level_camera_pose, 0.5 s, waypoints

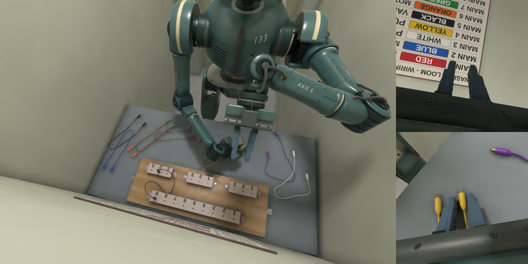R 160 889 338, 66 67 36, 48 0 -88, 19. L 77 456 152, -19 57 -80, 97 -1 -24, 22. Base. Camera 906, -6 90 43, 100 6 0
R540722335566567536548500412019 L519614288481557420597499476022 B500500500

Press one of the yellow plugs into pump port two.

R540723335565567536548500412000
